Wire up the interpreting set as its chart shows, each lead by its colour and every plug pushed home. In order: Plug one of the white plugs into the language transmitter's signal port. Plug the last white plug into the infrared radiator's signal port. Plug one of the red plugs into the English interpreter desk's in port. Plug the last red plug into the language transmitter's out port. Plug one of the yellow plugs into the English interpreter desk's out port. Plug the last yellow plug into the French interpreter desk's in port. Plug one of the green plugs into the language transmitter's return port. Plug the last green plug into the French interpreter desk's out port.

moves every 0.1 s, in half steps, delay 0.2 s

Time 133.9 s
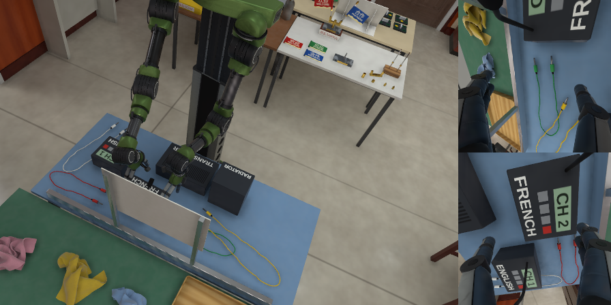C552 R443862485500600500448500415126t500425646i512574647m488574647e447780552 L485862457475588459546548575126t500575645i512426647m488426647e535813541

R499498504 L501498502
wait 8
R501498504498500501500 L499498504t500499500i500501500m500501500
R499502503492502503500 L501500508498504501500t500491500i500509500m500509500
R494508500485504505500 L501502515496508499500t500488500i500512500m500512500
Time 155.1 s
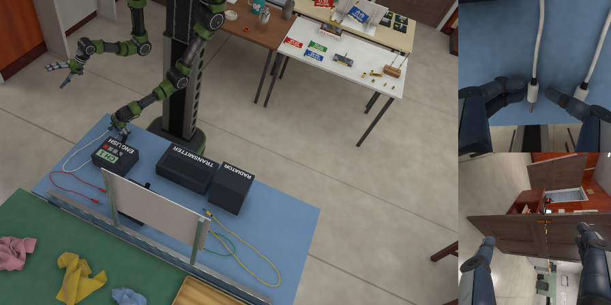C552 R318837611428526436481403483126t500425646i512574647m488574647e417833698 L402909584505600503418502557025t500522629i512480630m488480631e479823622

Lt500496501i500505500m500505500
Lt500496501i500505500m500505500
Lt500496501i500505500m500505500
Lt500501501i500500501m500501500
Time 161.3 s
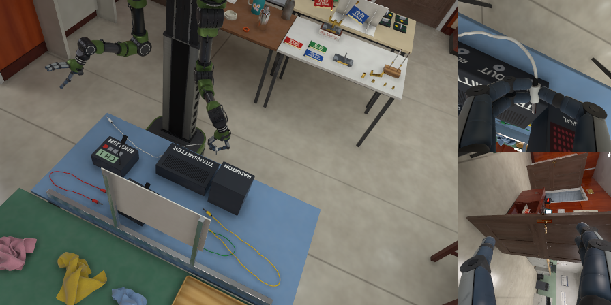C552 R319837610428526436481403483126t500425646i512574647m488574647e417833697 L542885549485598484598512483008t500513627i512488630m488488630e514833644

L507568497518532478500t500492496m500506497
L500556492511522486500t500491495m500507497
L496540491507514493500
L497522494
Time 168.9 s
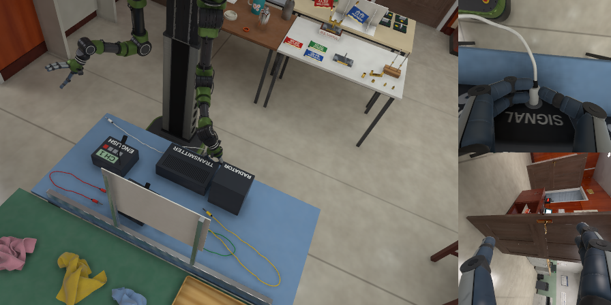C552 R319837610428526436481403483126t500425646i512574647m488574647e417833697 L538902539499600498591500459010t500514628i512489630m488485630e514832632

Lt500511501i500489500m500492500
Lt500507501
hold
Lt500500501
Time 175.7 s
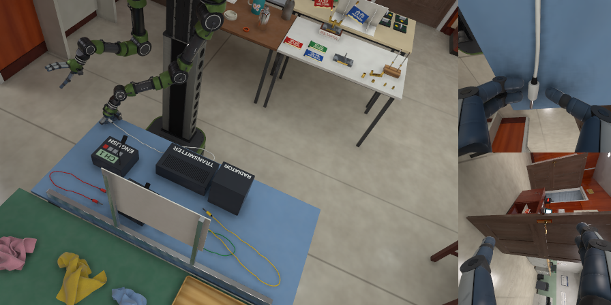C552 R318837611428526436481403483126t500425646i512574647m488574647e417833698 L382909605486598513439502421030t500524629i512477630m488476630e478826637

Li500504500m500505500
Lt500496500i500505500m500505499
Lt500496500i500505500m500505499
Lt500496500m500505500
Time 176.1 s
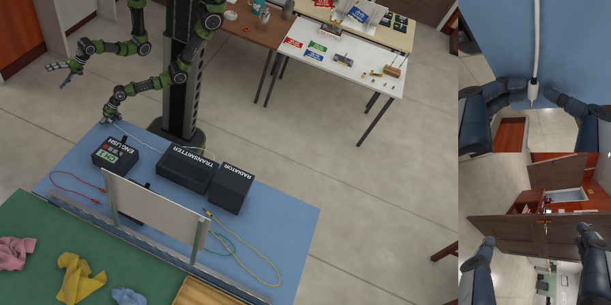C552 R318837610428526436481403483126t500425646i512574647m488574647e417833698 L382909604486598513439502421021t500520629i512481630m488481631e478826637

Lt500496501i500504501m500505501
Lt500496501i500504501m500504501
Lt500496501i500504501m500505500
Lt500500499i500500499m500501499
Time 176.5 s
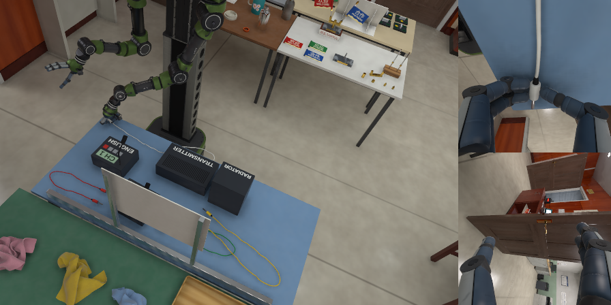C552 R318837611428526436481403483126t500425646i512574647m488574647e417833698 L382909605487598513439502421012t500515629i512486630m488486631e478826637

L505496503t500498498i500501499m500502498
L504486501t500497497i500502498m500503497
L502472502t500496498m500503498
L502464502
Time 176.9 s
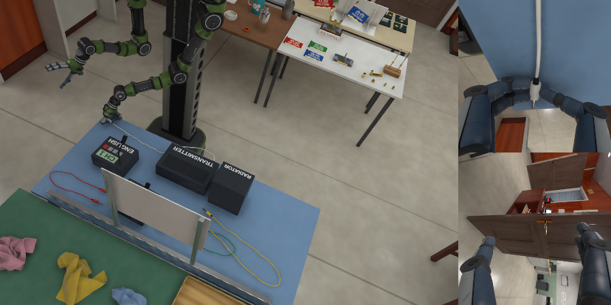C552 R318837610428526436481403483126t500425646i512574647m488574647e417833698 L382908605487598513439502421011t500515629i512486630m488487630e479826637

L504464501t500497499m500502499
L504470501t500498500i500502500m500501500
L502480500
hold
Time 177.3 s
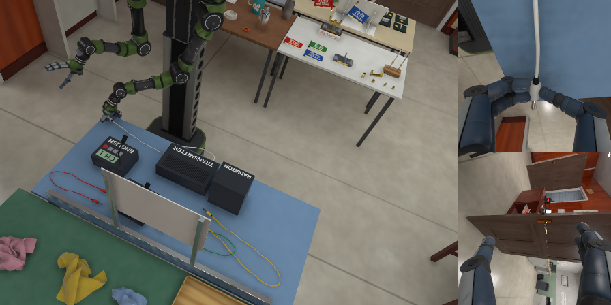C552 R318837611428526436481403483126t500425646i512574647m488574647e417833698 L382902605487598513439502421010t500514629i512486630m488487630e481827638

Lm500502499
hold
hold
L502484502t500495497i500504498m500504498
L502466502t500492496i500506497m500506498
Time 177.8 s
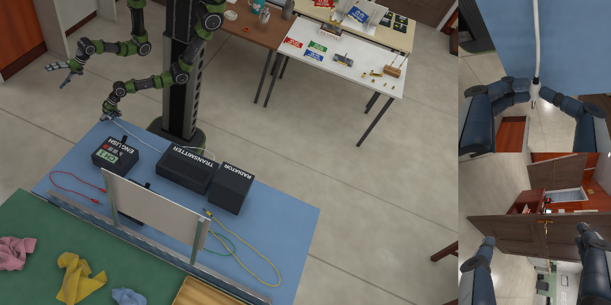C552 R318837610428526436481403483126t500425646i512574647m488574647e417833698 L382901605487598513439502421011t500514629i512486631m488487631e481827638

L505440503498496500500t500492495m500506497
L509420506496492499500t500493496i500506497
L522398508493488497500i500507497m500506497
L532384510491484498500t500492496i500508496m500507497
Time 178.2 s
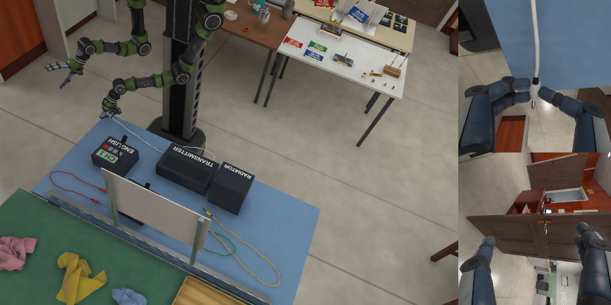C552 R318837610428526436481403483126t500425646i512574647m488574647e417833698 L383893605486598512440502420009t500513628i512487630m488488630e483828639

L549380509491480498500t500491495m500508497
L562382506491478498500t500490494i500509495m500509496
L577390499491476498500
L587398495492474500500
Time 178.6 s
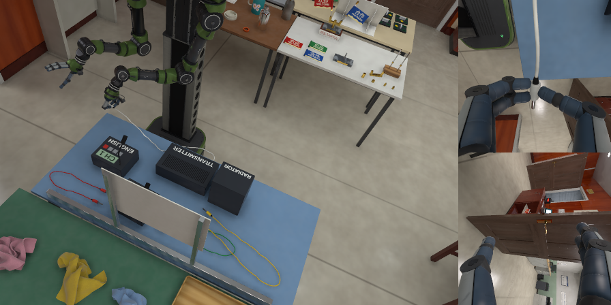C552 R318837611428526436481403483126t500425646i512574647m488574647e417833698 L390873606486599505449498414008t500513628i512487630m488488631e489830642

L598412489492474500500
L607422483492474500500
L615434476494472499500
L619444471494472499500
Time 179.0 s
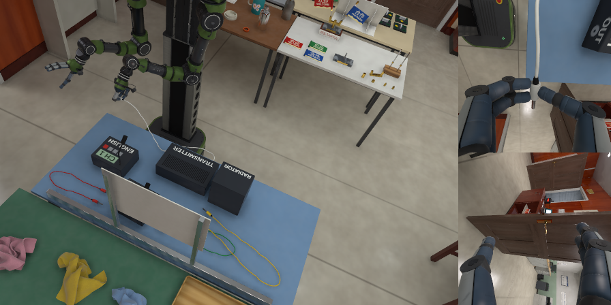C552 R318837610428526436481403483126t500425646i512574647m488574647e417833698 L406856604485599498463493407008t500513628i512487630m488488631e498832644

L622454466494472499500
L623462462493472497500
L625470460495472495500
L626476457495470495500
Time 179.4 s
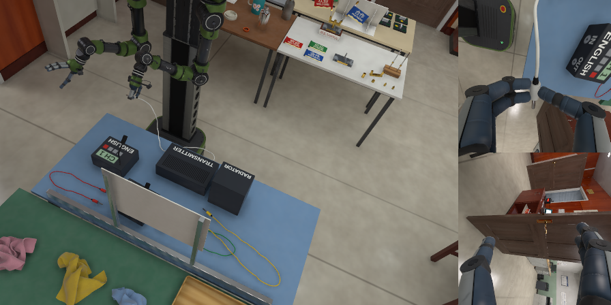C552 R318837610428526436481403483126t500425646i512574647m488574647e417833697 L426847599486599492479489403008t500513628i512487630m488488631e510833647

L626482455495470493500
L625486453495470493500
L625492453494470491500
L625496451494468491500
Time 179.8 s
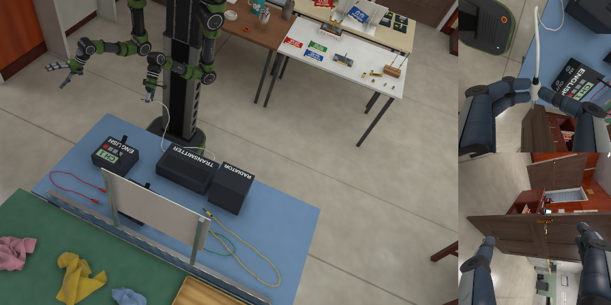C552 R319837610428526436481403483126t500425646i512574647m488574647e417833697 L448844591490599488496487401008t500513628i512487630m488488631e519833652

L623502450494468491500
L622506446494466491500
L622512444494466491500
L619516440495466493500
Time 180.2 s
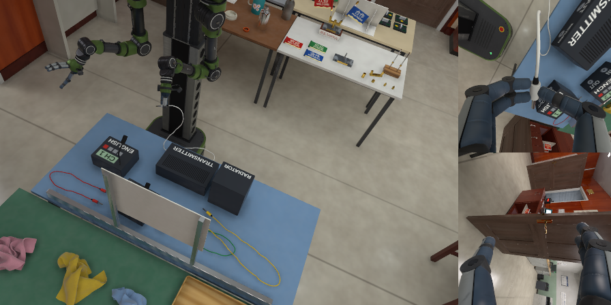C552 R319837610428526436481403483126t500425646i512574647m488574647e417833697 L469843582497599484514484402008t500513628i512487630m488488631e524832659

L616522439495466493500
L616526437495468493500
L616530437495468493500
L614532437495468495500
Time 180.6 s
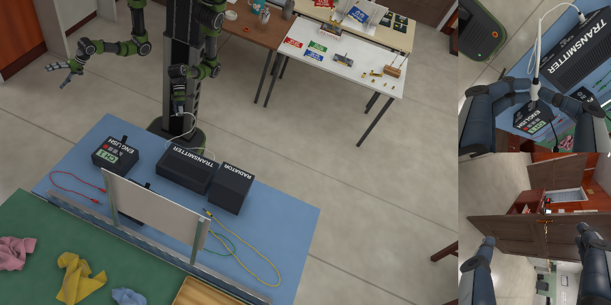C552 R319837610428526436481403483126t500425646i512574647m488574647e417833697 L489847571504598482533481407008t500513628i512487630m488488631e522831664

L614536437495470495500
L612538438495470495500
L614540439495472497500
L613540439495472497500
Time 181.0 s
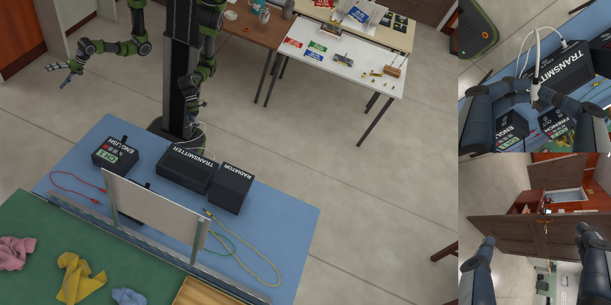C552 R319837610428526436481403483126t500425646i512574647m488574647e417833697 L509853560510598481549479415008t500513628i512487630m488488631e517832663

L614542439496472499500
L612542438496472499500
L612542438496474501500
L612542438496474501500t500491495i500510494m500509495
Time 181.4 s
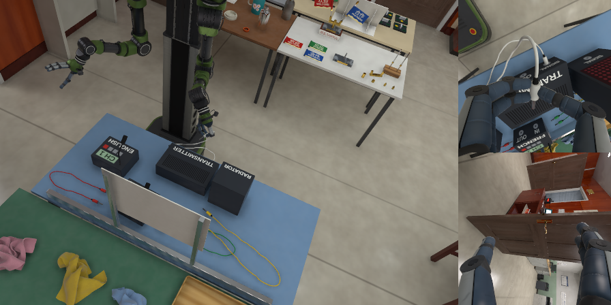C552 R319837610428526436481403483126t500425646i512574647m488574647e417833697 L528860549513597481562477425008t500513628i512487630m488488631e513833656

L612544436496474503500
L612544436494474503500
L609544432495476505500
L607542432495476505500
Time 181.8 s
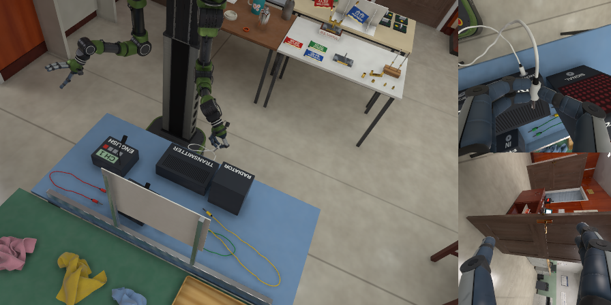C552 R319837610428526436481403483126t500425646i512574647m488574647e417833697 L547867538514597482574478436008t500513628i512487630m488488631e513833643

L604544429495474507500
L600544430493474507500
L587544436494476509500
L573544447495482507500
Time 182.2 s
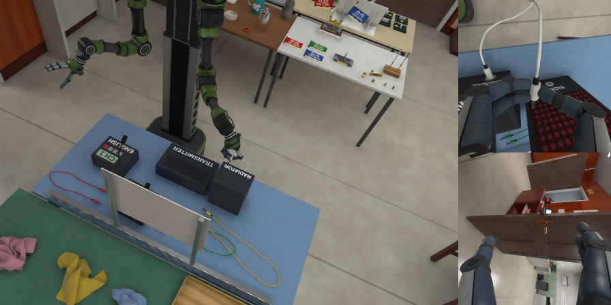C552 R319837610428526436481403483126t500425646i512574647m488574647e417833698 L565875525512598481583480449008t500513628i512487630m488488631e519831627

L548540464497488505500
L529532480496492503500
L511520494
Lt500493497i500508496m500508496
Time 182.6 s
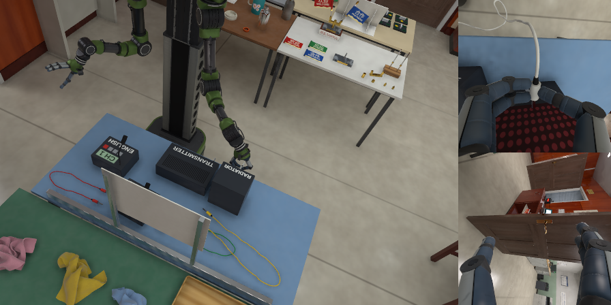C552 R319837610428526436481403483126t500425646i512574647m488574647e417833698 L575883518510598480588482457008t500513628i512487630m488488631e524827617

L500500502t500495498i500507496m500506496
hold
Lt500494497
Lm500506497
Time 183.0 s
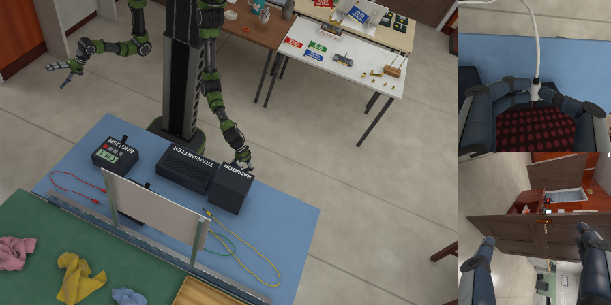C552 R319837610428526436481403483126t500425646i512574647m488574647e417833698 L576884517510597480589482457009t500514629i512487630m488488630e524827617

hold
hold
L498496502
hold
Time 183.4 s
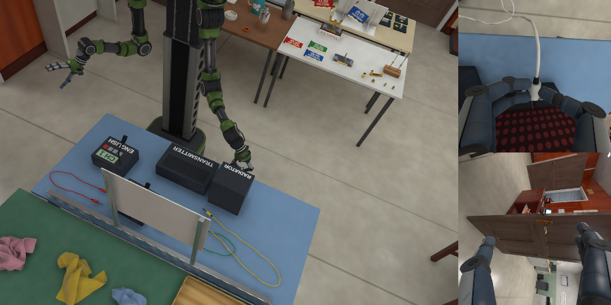C552 R319837610428526436481403483126t500425646i512574647m488574647e417833698 L576884517510597480589482457009t500514629i512487630m488488631e524827617

L498498502
hold
hold
hold
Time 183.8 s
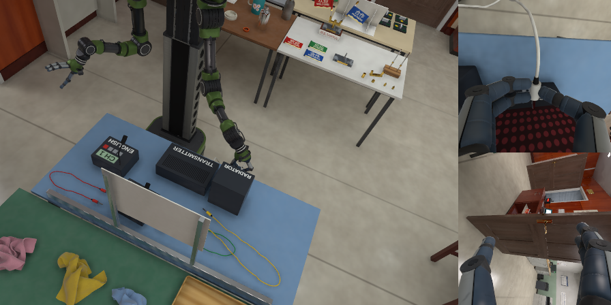C552 R319837610428526436481403483126t500425646i512574647m488574647e417833698 L576884517510597480589482457009t500514629i512487630m488488631e524827617

hold
hold
hold
hold
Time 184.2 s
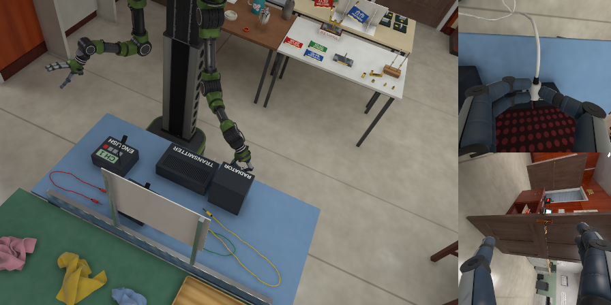C552 R319837610428526436481403483126t500425646i512574647m488574647e417833698 L576884517510597480589482457009t500514629i512487630m488488631e524827617

hold
hold
hold
hold
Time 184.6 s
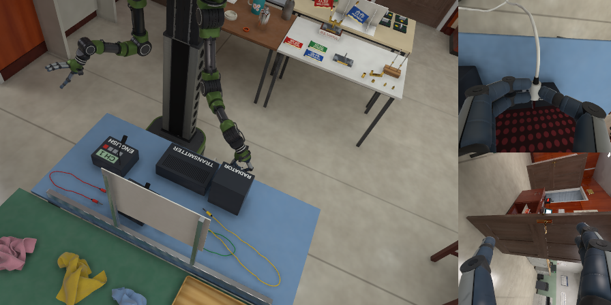C552 R319837610428526436481403483126t500425646i512574647m488574647e417833698 L576884517510597480589482457009t500514629i512487630m488488631e524827617

hold
hold
hold
hold
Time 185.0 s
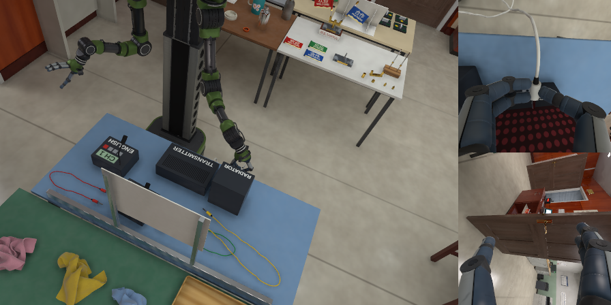C552 R319837610428526436481403483126t500425646i512574647m488574647e417833698 L576884517510597480589482457009t500514629i512487630m488488631e524827617

hold
hold
hold
hold
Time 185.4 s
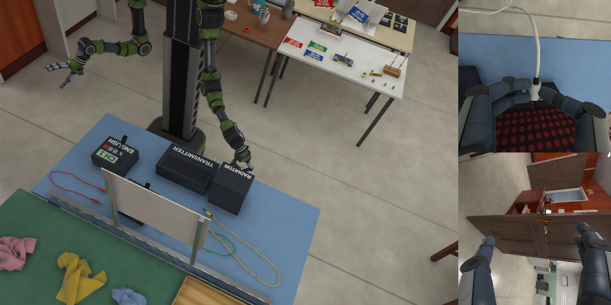C552 R319837610428526436481403483126t500425646i512574647m488574647e417833698 L576884517510597480589482457009t500514629i512487630m488488631e524827617

hold
hold
hold
hold
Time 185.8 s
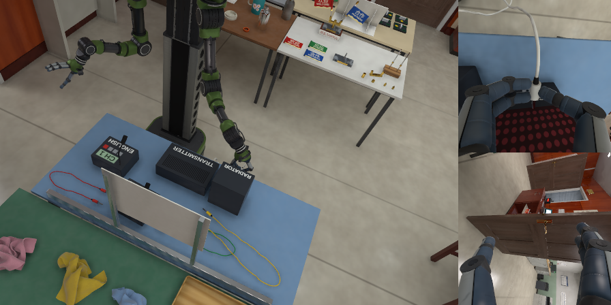C552 R319837610428526436481403483126t500425646i512574647m488574647e417833698 L576884517510597480589482457009t500514629i512487630m488488631e524827617

hold
L498510502502500500500
L498522502
L498536502504500499500
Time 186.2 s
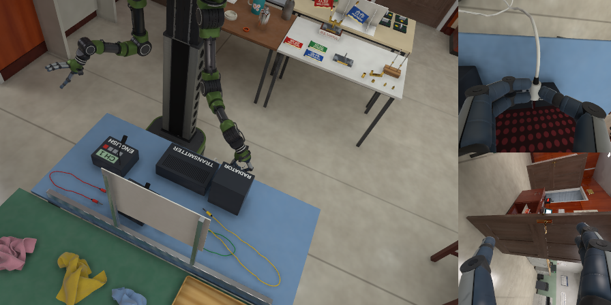C552 R319837610428526436481403483126t500425646i512574647m488574647e417833698 L576884517510597480589482457009t500514629i512487630m488488631e524827617

L500542502504500499500
L500544502
L500544502
L498542502
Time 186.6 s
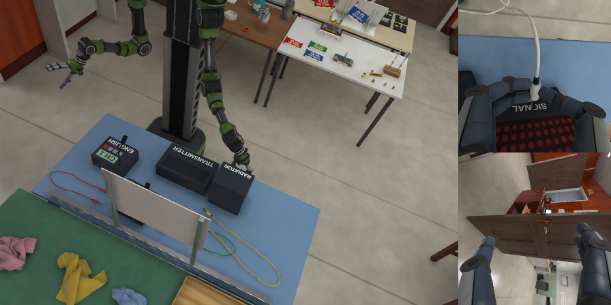C552 R319837610428526436481403483126t500425646i512574647m488574647e417833698 L576891517510598482589483457009t500514629i512487630m488488631e525826615

L498540502
L498534502
L500528502
L501518504
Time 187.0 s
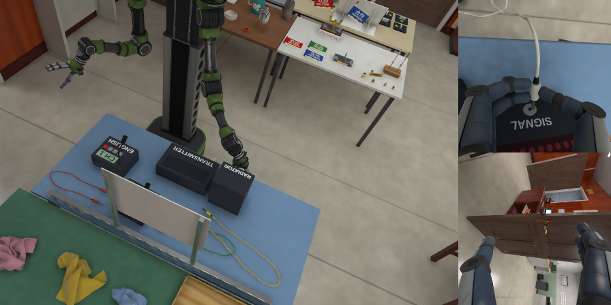C552 R319837610428526436481403483126t500425646i512574647m488574647e417833698 L576899517510598482589483457009t500514629i512487630m488488631e526825613

hold
hold
L498498502
hold
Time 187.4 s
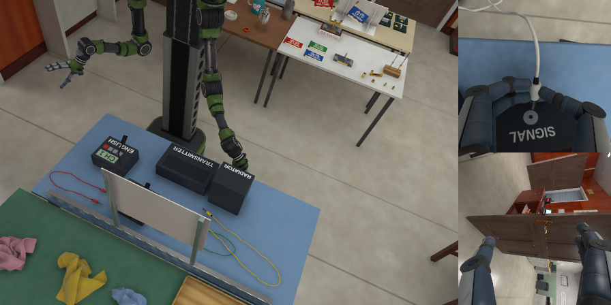C552 R319837610428526436481403483126t500425646i512574647m488574647e417833698 L576902517510598482589483457009t500514629i512487630m488488631e526825613

hold
hold
L495496495
L489494488498500498500
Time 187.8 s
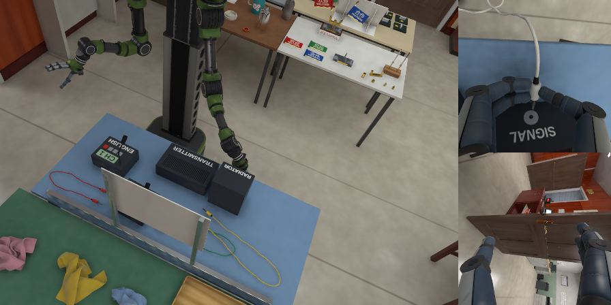C552 R319837610428526436481403483126t500425646i512574647m488574647e417833698 L576902517510598482589483457009t500514629i512487630m488488631e526825613

L487494484
L487494484
L489496484498500500500
L490496482
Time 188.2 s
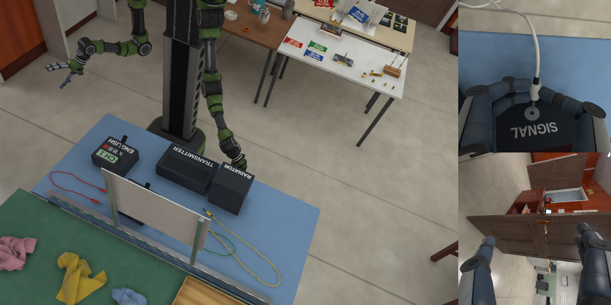C552 R319837610428526436481403483126t500425646i512574647m488574647e417833698 L574901515511598481589482457009t500514629i512487630m488488631e525824611

L490498480
L490498480
L488498480
L490496482
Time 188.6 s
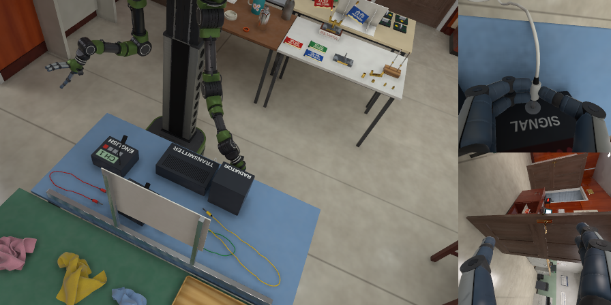C552 R319837610428526436481403483126t500425646i512574647m488574647e417833698 L572901511511598481589482457009t500514629i512487630m488488631e526823608

L491496485t500492496
Lt500491495m500507497
Lt500490494i500508496m500508496
hold
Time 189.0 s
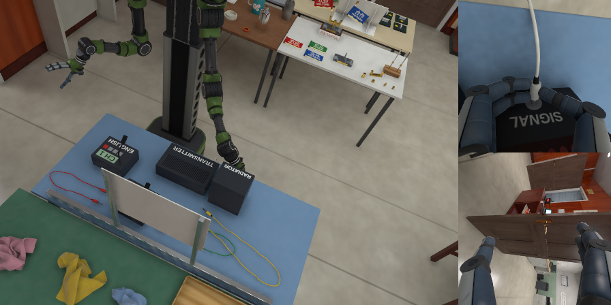C552 R319837610428526436481403483126t500425646i512574647m488574647e417833698 L571901509510598481589482457008t500513629i512487630m488488631e526822605

Li500509495
hold
hold
hold
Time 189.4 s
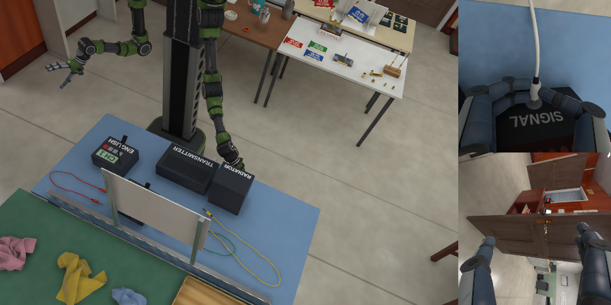C552 R319837610428526436481403483126t500425646i512574647m488574647e417833698 L571901509510598481589482457008t500513628i512487630m488488631e526822605

hold
R498500502
hold
hold
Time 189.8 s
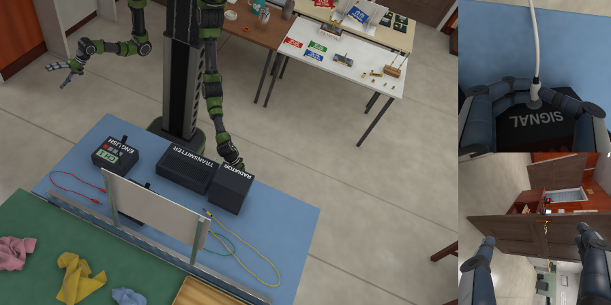C552 R319837610428526436481403483126t500425646i512574647m488574647e417833698 L571901509510598481589482457008t500513628i512487630m488488631e526822605

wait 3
Lt500495497i500505498m500505498
Lt500499500i500501500m500501500
Lt500501500i500499500m500499500
Lt500502500i500497500m500497500
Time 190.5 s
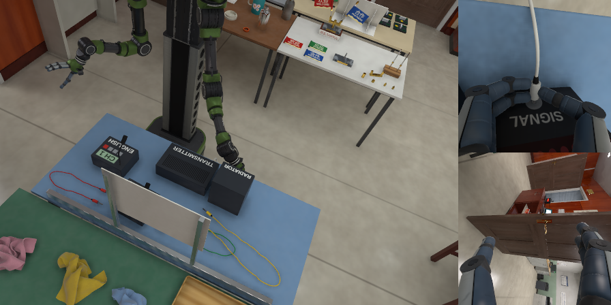C552 R319837610428526436481403483126t500425646i512574647m488574647e417833697 L571901509510598481589482457009t500514629i512487630m488488631e526822605

Lt500504500i500496500m500496500
Lt500504500i500496500m500496500
L501498504m500496500
Lt500502500
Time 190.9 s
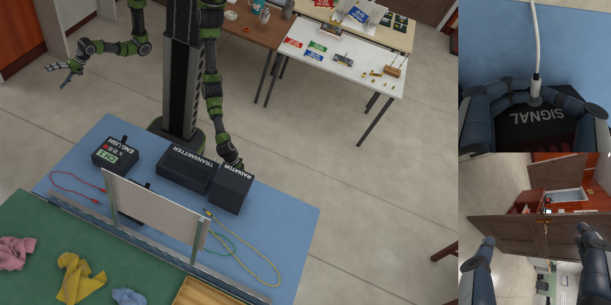C552 R319837610428526436481403483126t500425646i512574647m488574647e417833698 L570901508510598481589482457016t500517629i512483630m488485631e526821605

L503498507m500498500
L508500519500498500500
L510500522
L508500519t500501501
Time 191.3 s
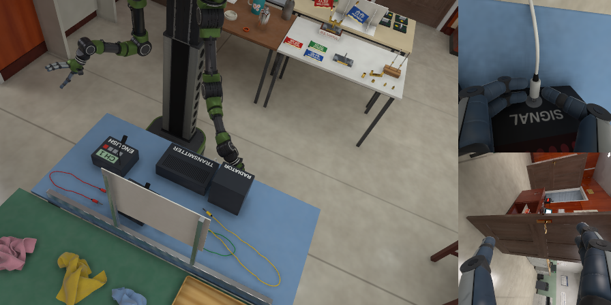C552 R319837610428526436481403483126t500425646i512574647m488574647e417833698 L571901509511598481589482457020t500519629i512482630m488482631e526822606

hold
hold
hold
L500504502500498500500
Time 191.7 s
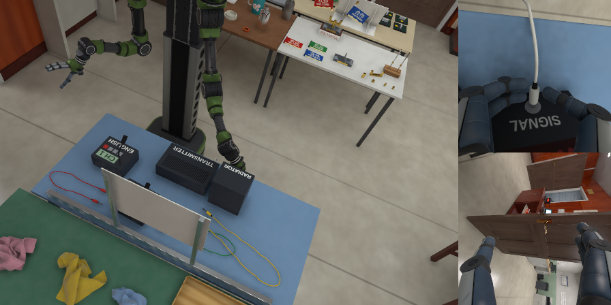C552 R319837610428526436481403483126t500425646i512574647m488574647e417833698 L572901511511598481589482458021t500520630i512482630m488482631e526823608

L503508504500496500500
hold
hold
hold
hold
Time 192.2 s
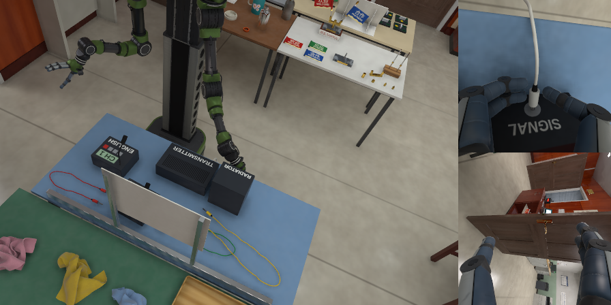C552 R319837610428526436481403483126t500425646i512574647m488574647e417833698 L573902511511598481590482460021t500520630i512482630m488482631e526822607

L498498502t500495500i500505501m500505500
hold
Lt500494500i500505500m500505500
Lt500495500i500506500m500505500
Lt500500499i500506499m500500499
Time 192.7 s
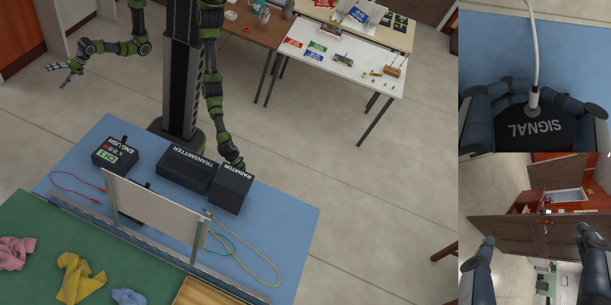C552 R319837610428526436481403483126t500425646i512574647m488574647e417833698 L572903511511598481590482460012t500515630i512486631m488486631e526822607

Li500506499m500500499
Lt500498499i500500499m500502499
Lt500494498i500502499m500504499
L498498498t500491496i500504498m500506498
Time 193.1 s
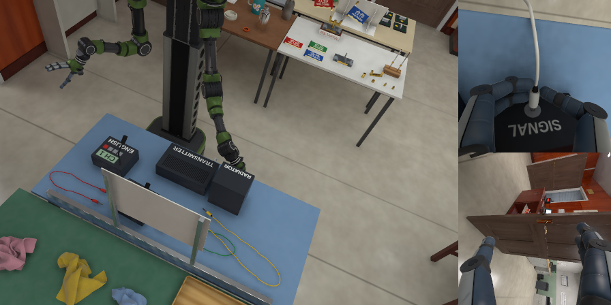C552 R319837610428526436481403483126t500425646i512574647m488574647e417833698 L572903511511598481590482460010t500516630i512491631m488486631e526822607

L494498491t500490495i500506497m500508497
L490498482
L486496472
L483496465
